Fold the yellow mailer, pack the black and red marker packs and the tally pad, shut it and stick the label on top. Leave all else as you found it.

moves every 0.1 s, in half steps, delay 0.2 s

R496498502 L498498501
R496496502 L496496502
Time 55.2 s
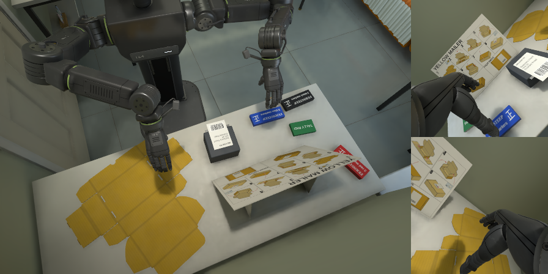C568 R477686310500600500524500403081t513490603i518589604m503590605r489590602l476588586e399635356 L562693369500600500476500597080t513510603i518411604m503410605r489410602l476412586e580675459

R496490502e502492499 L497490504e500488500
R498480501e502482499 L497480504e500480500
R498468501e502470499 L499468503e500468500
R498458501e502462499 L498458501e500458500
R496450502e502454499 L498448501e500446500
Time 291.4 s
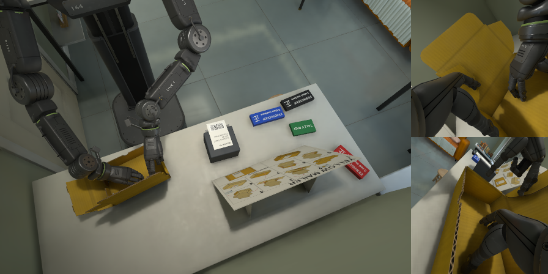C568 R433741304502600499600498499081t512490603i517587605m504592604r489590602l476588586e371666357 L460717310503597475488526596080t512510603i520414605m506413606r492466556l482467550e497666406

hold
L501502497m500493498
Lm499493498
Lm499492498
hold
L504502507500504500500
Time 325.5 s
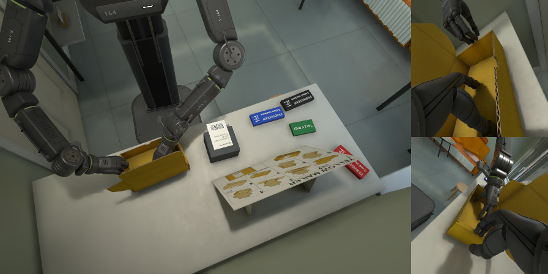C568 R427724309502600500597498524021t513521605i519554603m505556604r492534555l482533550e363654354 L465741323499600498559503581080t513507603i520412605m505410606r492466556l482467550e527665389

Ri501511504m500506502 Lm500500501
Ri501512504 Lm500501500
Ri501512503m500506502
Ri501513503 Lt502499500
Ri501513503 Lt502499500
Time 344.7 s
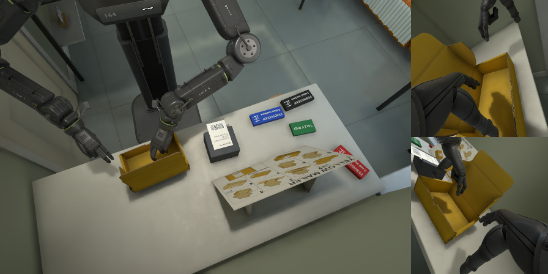C568 R416711321512598488569483430081t512490603i520589604m505590605r492534555l482533550e334647379 L467718328499600496549504587080t512510603i520412605m505411606r492466556l482467550e539660392

L520474557485460505500
L519476555485462505500
L515484539489474505500
L508492521495486503500
hold
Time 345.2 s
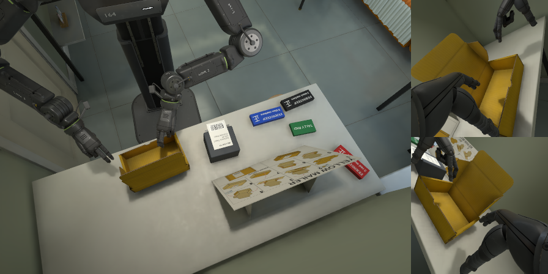C568 R416711321512598488569483430081t512490603i520589604m505590605r492534555l482533550e334647379 L471712340497599484520517597080t513511603i520412605m505411606r492466556l482467550e543668408

hold
hold
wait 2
R500498504 L500498504
R500498504 L501498506
R500498504
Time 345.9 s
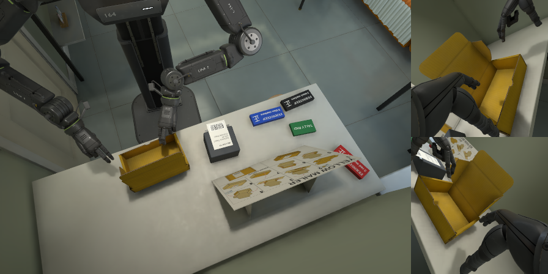C568 R416711321512598488569483430081t512490603i520589604m505590605r492534555l482533550e334647379 L471711341497598483518517597080t513511603i520412605m505411606r492466556l482467550e543669409

L502498504
hold
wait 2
Lr500500503l500500501
Li499499500m499500500r500500518l501502509
Li498499499r498481540l500494530
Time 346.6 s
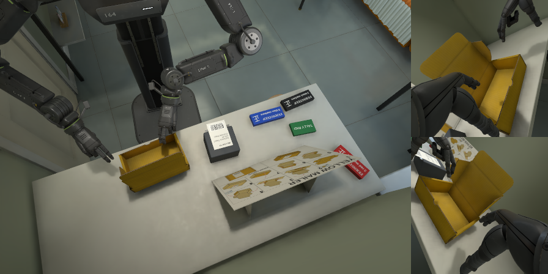C568 R416711321512598488569483430081t512490603i520589604m505590605r492534555l482533550e334647379 L471711341497598483518517597080t513511603i520412605m505411606r492466556l482467550e543669409

Li498499500m498500500r497457542l495468539
Lr497447525l493445524
Lr500468507l495457507
Lr501485499l499476495
Lr501492499l500492496
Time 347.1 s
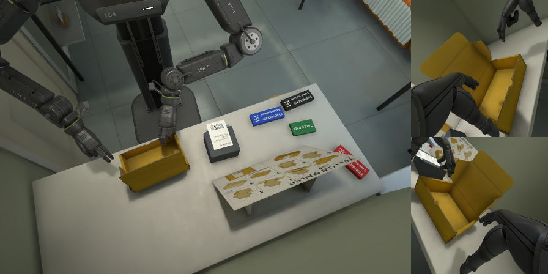C568 R416711321512598488569483430081t512490603i520589604m505590605r492534555l482533550e334647379 L471711341497598483518517597080t513511603i518411604m503411606r489421604l477427591e543669409

Ll500495497
Rr500500503
Ri499500500r499499518l501497509
Ri498500500m499500500r497520541l499506530
Rr497543543l496532539
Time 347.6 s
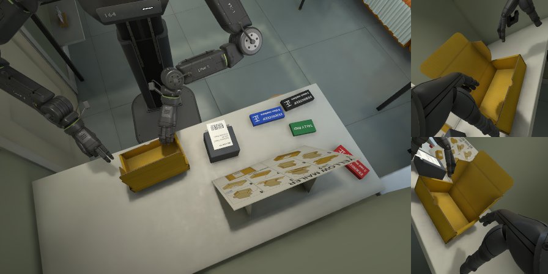C568 R416711321512598488569483430081t512490603i520589604m505590605r492534556l482533550e334647379 L471711341497598483518517597080t513511603i518411604m503411606r490410603l477414587e543669409

Rm499500500r499553525l492555524
Rm499500500r500537505l495542507
Rr501517498l499522495
Rr500507499l500509496
Rl500506497 B499503501
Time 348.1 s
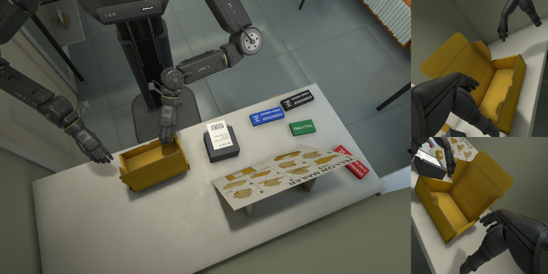C568 R416711321512598488569483430081t513490603i518589604m504590605r490585603l476581589e334647379 L471711341497598483518517597080t513511603i518411604m503411606r490410603l477414587e543669409

B497512505
B494527510
B491541516
B488551520
B486557523
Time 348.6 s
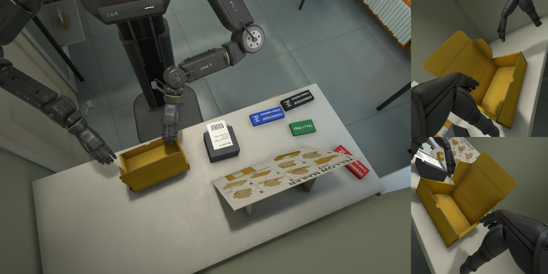C568 R423712323513598488570482431081t513490603i518589604m503590605r490590602l476588586e344647381 L478711344498599483516517597080t513511603i518411604m503411606r490410603l477414587e553668417

B486559523
B487557522
B488549519
B490538515
B494524510
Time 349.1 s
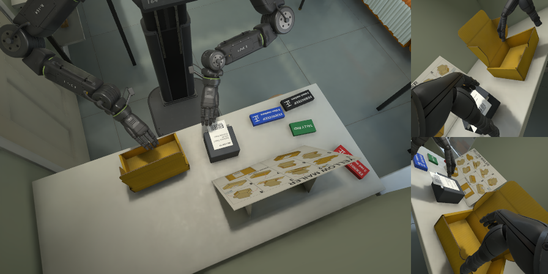C568 R461711338513598489576483437081t513490603i518589604m503590605r490590602l476588586e375647388 L514711363498598483508517598080t513511603i518411604m503411606r490410603l477414587e581669440

hold
hold
hold
hold
hold
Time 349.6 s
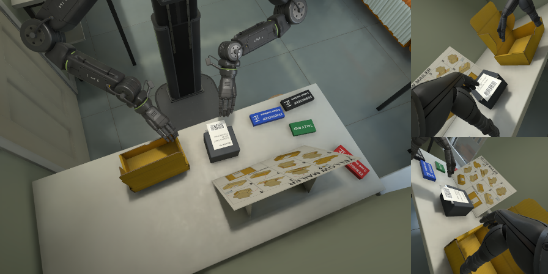C568 R470711342514598489577483439081t513490603i518589604m503590605r490590602l476588586e382647390 L523711369499599483506517598080t513511603i518411604m503411606r490410603l477414587e586669445

hold
hold
hold
hold
hold
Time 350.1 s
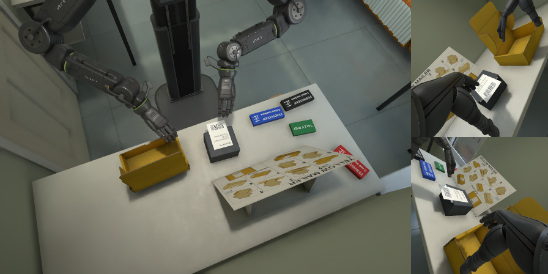C568 R471711342514598489577483439081t513490603i518589604m503590605r490590602l476588586e382647390 L523711369499598483506517598080t513511603i518411604m503411606r490410603l477414587e586669445

hold
L509500504500498500500t500499500i500501500r500501499l499498499
L543504514503492501500
L584510525504484500500t500498501i500501501l500499500
L616514533505478502500t499500500m500501499
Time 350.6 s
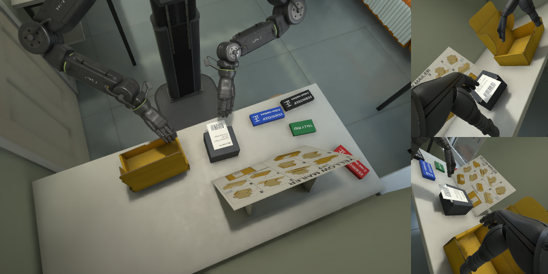C568 R470711342514598489577483439081t513490603i518589604m503590605r490590602l476588586e382647390 L524711369499599483505517598080t513510603i518412604m503411606r490411602l477413586e587668446

L627514539507474501500t500499501m500502500r500501500e558456565
L627514539507474501500e553450561
L626514537507474501500i500501501m500502500r500502500l500501501
L625514535507476501500
L626514537507476501500t500499501i500502501
